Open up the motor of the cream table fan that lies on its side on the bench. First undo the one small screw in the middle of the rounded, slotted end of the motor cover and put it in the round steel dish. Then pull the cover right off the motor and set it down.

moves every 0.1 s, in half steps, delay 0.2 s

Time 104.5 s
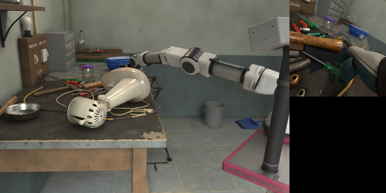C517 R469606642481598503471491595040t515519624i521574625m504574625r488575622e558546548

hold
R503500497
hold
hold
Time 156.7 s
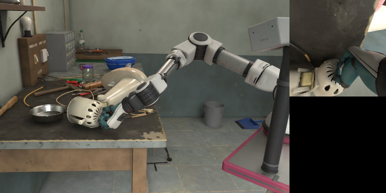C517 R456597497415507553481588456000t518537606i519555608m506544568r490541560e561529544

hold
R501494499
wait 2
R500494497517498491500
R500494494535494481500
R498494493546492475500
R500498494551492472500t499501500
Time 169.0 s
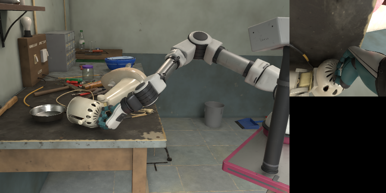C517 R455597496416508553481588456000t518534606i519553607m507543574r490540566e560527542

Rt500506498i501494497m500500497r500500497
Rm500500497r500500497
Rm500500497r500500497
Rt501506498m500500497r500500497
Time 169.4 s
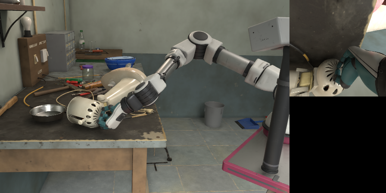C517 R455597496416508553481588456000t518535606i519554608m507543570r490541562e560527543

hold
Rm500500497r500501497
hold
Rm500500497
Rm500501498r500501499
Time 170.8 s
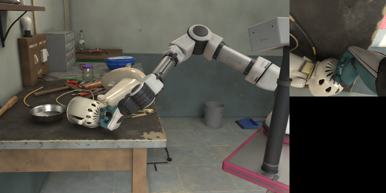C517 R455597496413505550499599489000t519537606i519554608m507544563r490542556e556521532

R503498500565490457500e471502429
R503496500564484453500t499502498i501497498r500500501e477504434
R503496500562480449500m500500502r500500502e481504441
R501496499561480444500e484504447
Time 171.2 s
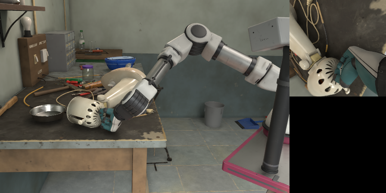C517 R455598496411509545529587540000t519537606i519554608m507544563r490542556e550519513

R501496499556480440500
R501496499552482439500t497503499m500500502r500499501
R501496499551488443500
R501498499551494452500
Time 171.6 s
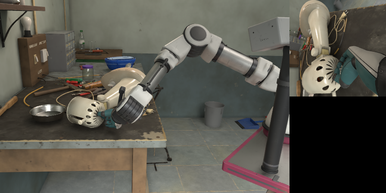C517 R456598496413528540548546574000t521537605i519554607m507544566r490542558e547519503

R501500499550498459500
R500500497546500466500
R500500497540500475500
R501502499525500485500
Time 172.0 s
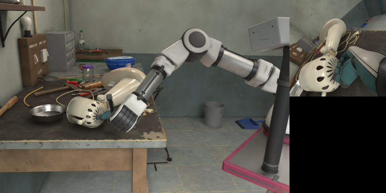C517 R456598497421538549554502584000t520537606i519554607m507544567r490541559e544524492

hold
hold
R501496499500500500500
hold
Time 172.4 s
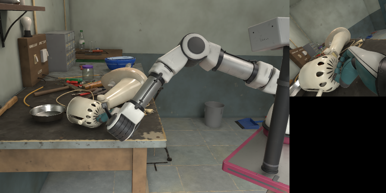C517 R456598497424537553554490584000t520537606i519554607m507544567r490541559e543527488

hold
hold
hold
hold
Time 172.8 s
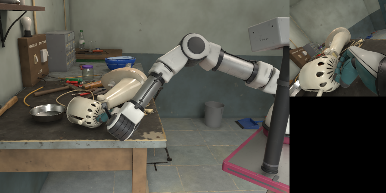C517 R456598497424537553554490584000t520537606i519554607m507544567r490541559e543526488

hold
Rt497502498i500495498
Rt497503498i500494498m500500499r500501500
Rt499502499i501497499
Rt501500500i500501500m500500501r500499500
R501498499t500498500i500503500m500500501r500499500
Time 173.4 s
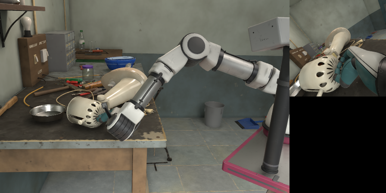C517 R457598497424536553554490584000t519537606i519554608m507544566r490542559e543526488

Rt500495500i500505500
Rt500494501i500505500
hold
Rt500495500i500503500
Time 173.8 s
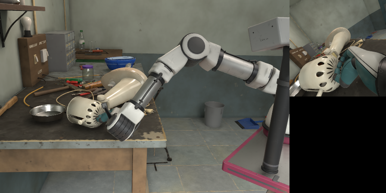C517 R456598497424537553554490584000t520536606i519557607m507544567r490541559e543526488

Rt500495500i500501500
R501496496487500507500t500494500
R503498497467500521500t499498501i499501500r500500501
R503498500450500535500t498501501m500499504r500500504
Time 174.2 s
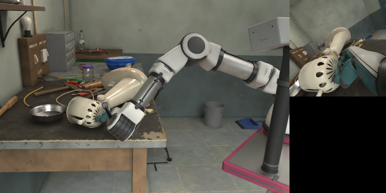C517 R456598497424537553553490584005t520532605i519561607m507544567r490541559e543526488

R504498498439502547500m500499505r500499505
R501498499435508560500t499502500m499500505r500499505
R501498499436516571500m499500503e517486563
R500498497431524573500m500500502r500500502
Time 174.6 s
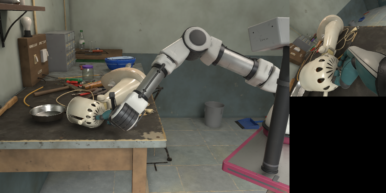C517 R456598496416533542552529581006t518531607i518561607m507543570r490541562e546520497

R500496497426526570500
R500494497420524565500
R501494499418518558500e531496587
R501494501421512552500m500500501e535504597
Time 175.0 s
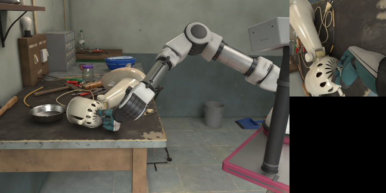C517 R456597496412508547527589537005t518532606i518562607m507543573r490540566e551517514

R501494501425508545500e537516598
R500494500433506539500
R499494501439508533500
R499496501457506523500
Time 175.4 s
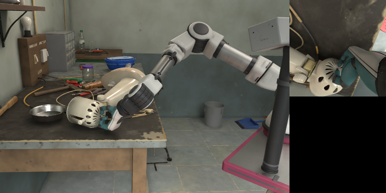C517 R456597496415505552494598480005t518533606i518562607m507543574r490540566e558520533

R499498501479504511500t499501500
Rt499504500i500496500
R499498501
Ri500496500
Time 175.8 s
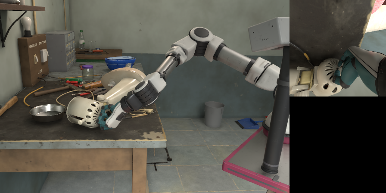C517 R455596496416508554481588457005t518533606i518562607m507543574r490540566e560523540

Rt500502500i500496500
R500498500i501496500
Rt501497500i500500501
Rt501499500i501499499m500500499
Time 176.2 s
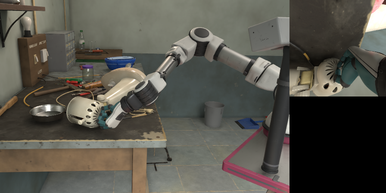C517 R455596496416508554481588457000t517537606i519556608m507543574r490540566e560523540

Rt500501499i500497498m500500497r500501498
R500498500513496495500t500502499r500500497
R501498499532492486500t500503499i500496498m500500497r500500497
R501498499547490476500m500500497r500500497
R501498499557492469500m500500497
R503498500563494463500m500500497r500501497e471482420
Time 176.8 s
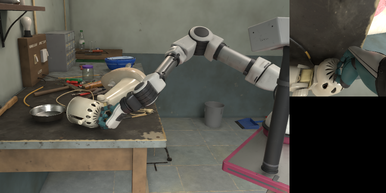C517 R455597496415506552485593465000t518537605i519555607m507543571r490540563e559521537

R503498500568494460500m500500497e466494419
R503498500569490455500m500501498r500501498e466502419
R503498500571486451500i500497499e472504424
R503496500571480446500e475506433
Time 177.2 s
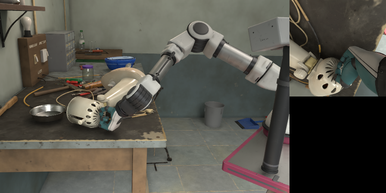C517 R455597496413505549511599510000t518538605i519555607m507543567r490541560e553517520

R503496500569476438500i501497499m500500499e480508440
R503496500562478434500t500503499i501496499r500500499e484508450
R503496500557480433500t500504498e484512452
R503496500556486437500i501495498m500500499
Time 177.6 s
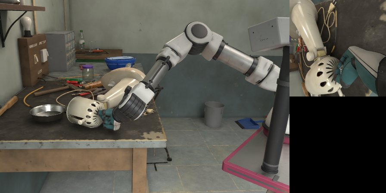C517 R455598496410516541539571559000t518537606i519555607m507544566r490542559e549517506

R501498501556494449500t500506497i501494497m500501499r500501499
R500498500554498460500m500501498
R500498500550500467500r500501499
R500498500535500478500r500500499
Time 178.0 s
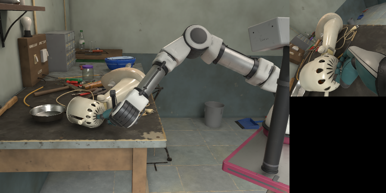C517 R456598496418536544553520583000t518537606i519555608m507544565r490542558e546521495

R500498500517500491500r500500499
hold
R501498501
hold
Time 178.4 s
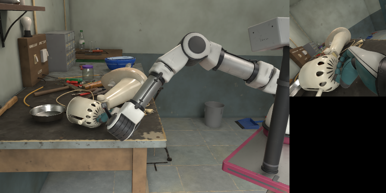C517 R456598497424537553553489584000t518537606i519555608m507545563r490543556e543526487

Rt500503499i500497499
Rt500499500i500501500
R500498500t500497500i500503500
Rt500495501i500505500
Rt500495500
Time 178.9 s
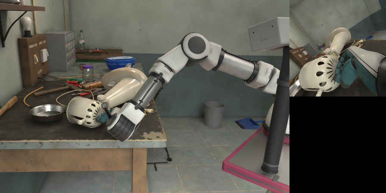C517 R456598497424537553553489584000t518537606i519554608m507545563r490543556e543526487

hold
Rt500497500i499503500
hold
R503498500486500509500i499502501
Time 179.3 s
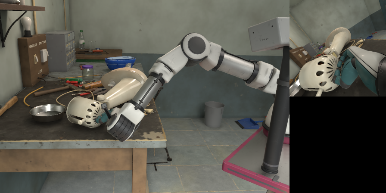C517 R456598497424537553553489584005t518532606i519559607m507545563r490543556e543526487

R504498498465500522500t500500501i500501501
R506498497449502537500t500501501i500501501m500500501r500500501
R503498497442502547500t500502500i500501500m500499503r500499502
R501496499437508559500t500501500m500499505r500499505e520472569
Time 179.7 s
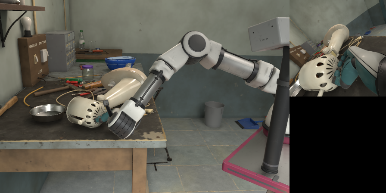C517 R456598497421537549554503584007t518531606i518561608m507545563r490543556e544524490

R501496499433516571500m500499507r500498506e519482567
R500496497430522574500m499500506r500498506e517490563
R498496496426526573500m499500505r500499504e519492565
R499496499420524565500r500500503e523494574
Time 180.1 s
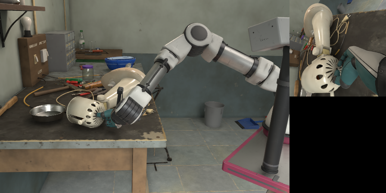C517 R456598496411522541545559567006t518532606i518562608m507544569r490541561e548518503

R501496499418518558500m500500502e531494584
R503494500419512551500e537500592
R503494500424508546500e538510596
R500494500433506539500e534524590
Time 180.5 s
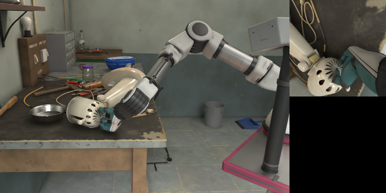C517 R456597496413505549514598515006t518532607i518562608m506544573r490540565e552516518

R499494501439508533500
R497496503457508523500
R497496503481504512500t500501500i500499500
Rt499505500i500495500
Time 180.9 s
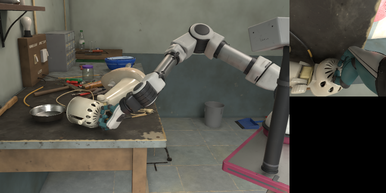C517 R455596496416507553483590461006t518532607i518562608m506544574r490540566e560522538

hold
Ri501495500
Ri500495500
R500498500i500495500
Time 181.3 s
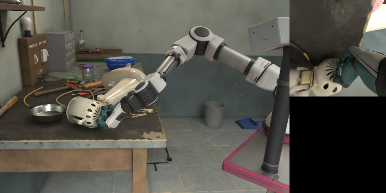C517 R455596496416507554480588457000t517536606i518558608m506544574r490540566e560522539

Rt501497499i500499499
Rt501499499i501498498m500500499r500500499
Rt501501498i501497497m500500497r500500497
R500496500511496494500i500496498
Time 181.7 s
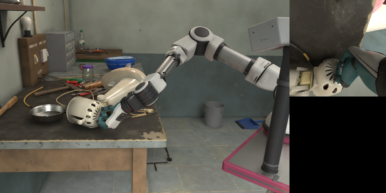C517 R455597496416507554480588457000t517537606i519555608m506544574r490540566e560523539

R501498499531492485500t500502499m500500497r500500497
R501498499547490476500i501496499m500500497r500500497
R501498499557492469500m500500497r500501498
R501498499561494464500t500502500r500501498
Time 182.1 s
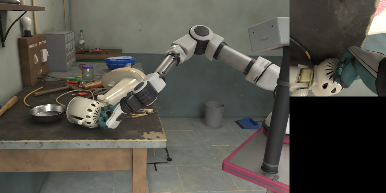C517 R455597496415506552486593466000t518537605i519555607m506544571r490541563e559520536

R503498500565496460500m500500498e466496419
R503498500569492455500t500502499
R503498500572486450500i500496498
R503496500571480446500
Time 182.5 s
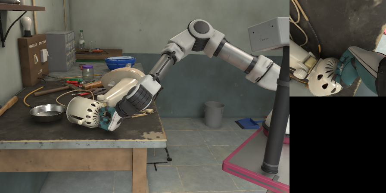C517 R455597496413505549514598515000t518537606i519555608m506544567r490542560e552516515

R504496501569476438500
R504496501565478434500t500503499e483512451
R503496500557480433500i501496498e483516457
R501496499555488439500t500504498i501495498m500500499r500500499e482522452
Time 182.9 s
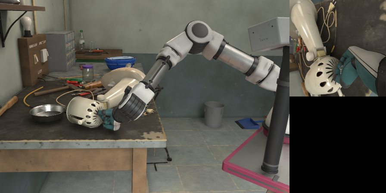C517 R456598496410519540542565564000t518536606i519554607m506544567r490542560e548517502

R501498499555494447500t499505498i501494498m500501498r500501498
R501498499553498459500
R501498499550500467500t499506497i501493497m500501498r500501498
R500498500536500479500
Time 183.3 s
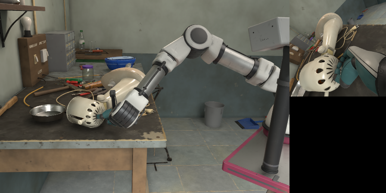C517 R456598497418537544553520583000t519536606i519554608m506544566r490542559e546520494

R500498500517500491500
hold
R500498500501500501500
Rm500500499r500500499
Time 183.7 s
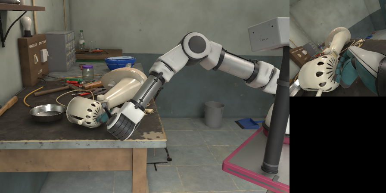C517 R457598497424537553553489584000t518537606i519554608m506545564r490543557e543525487

Rt500503498i501497498
Rt500499500i500501500m500500501r500500501
Rt500497500i500502500m500500501r500500501
Rt500495501i499504500
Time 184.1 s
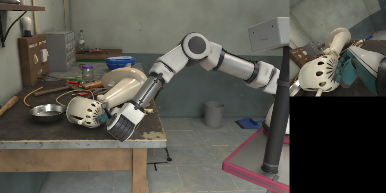C517 R456598497424537554554489584000t518537606i519554608m506545563r490543556e543526486

Rt500496500i499508500m500500502r500499502
Rt500498500i499509500r500499505
Ri499507500m500499506r500498506
R503498500m500499508r500499505
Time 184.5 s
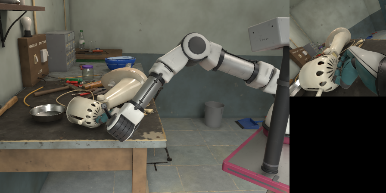C517 R456598497424537553553489584005t518533606i518560608m506545565r490542558e543526486

R503498500486500509500i500499500r500499504
R504498498465500522500t500502499i500497499
R504496498449500537500t500504498i501495498m500500499r500500499
R504498498439502547500t500506498i501494498m500500497r500500497
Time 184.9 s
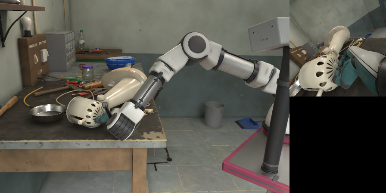C517 R456599497421537549554502584006t518533606i518563608m506544573r490540565e544523489

R501496499437508559500m500500497e522470567
R500496497436516571500t500498501i500501501m500500502r500500502e517484563
R500498497430524574500t500495502i499503502m500500502r500500504
R500498497424526572500m500500502r500500503
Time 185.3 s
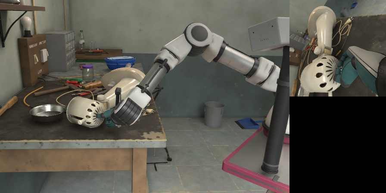C517 R456598496412525540547551572000t518538604i519558606m506544570r490540562e547518499

R500494497423524565500m500500502
R501494499420518556500e531492584
R500494500419512551500e537500595
R501494501424508546500e538510599
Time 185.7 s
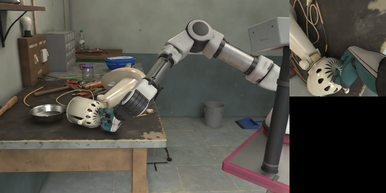C517 R456597495413505549518596523005t518533606i518561608m507543574r490540566e551516512

R500494500432506540500
R500494500439508533500
R499496501457508523500
R497498503481504512500t500501500i500499500
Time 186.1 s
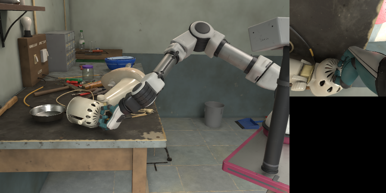C517 R455597496415506552488595470005t518533606i518561608m507543574r490540566e558517530

Rt500505500i501495500
R500498500500498500500
Ri501495500
Ri500495500
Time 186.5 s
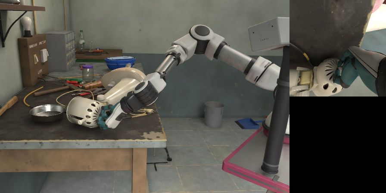C517 R455597496416508554480588457000t518536606i519558608m507543574r490540566e560521538

Ri500495500
R500496500t500497500i500499499
Rt501500498i501497497m500500499r500500499
Rt500501498m500500497r500500497
R501496499513498495500t500503499i501495498
R503496500529494486500m500500497r500500497
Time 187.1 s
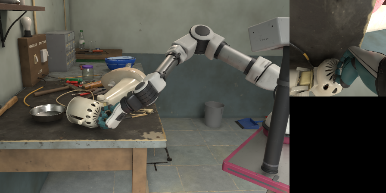C517 R455597496416508553481588457000t518536606i519555608m507544574r490540566e560521538

R501496499525494488500m500500497r500500497
Rt500502499m500500497
Rm500500497r500501498
R501496499501500499500
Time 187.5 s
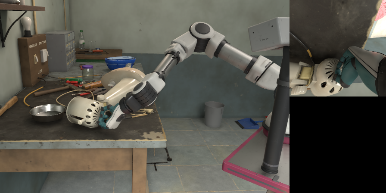C517 R455597496415506552487594469000t518537605i519555608m507544570r490540562e559518533

R501496499514498491500
R503496500531494482500
R503496500543494475500
R503498500553496470500
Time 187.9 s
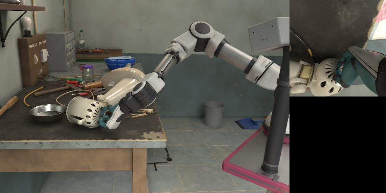C517 R455597496414506551490596473000t518537605i519555608m507544567r490541560e558517531

R501498499558496464500
R503498500562492460500i500496498m500500499r500500499e471508429
R503498500562488457500e474512437
R504498501565484451500m500501499r500501499e478512441
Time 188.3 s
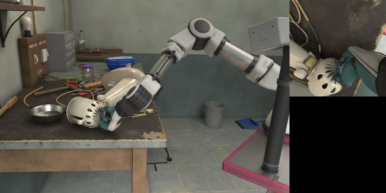C517 R455597496413505549511599509000t518537605i519555608m507544567r490541560e554514517

R503496500563480444500t501502499m500501499r500501499e481510447
R503496500560478439500
R503496500555480439500t500503499i501495497
R503496500553484438500m500499501r500499501
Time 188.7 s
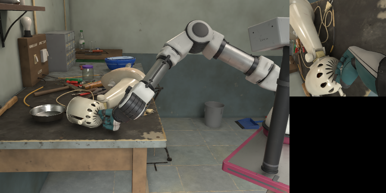C517 R455598496411514543538575555000t518537605i519555608m507544566r490542559e549516505

R503496500552490445500t500504498i501494497
R501498499552496456500t500505498m500500499r500500499
R503498497550498465500i501493496m500501498
R503498497546500472500t500506497m500501498r500501498
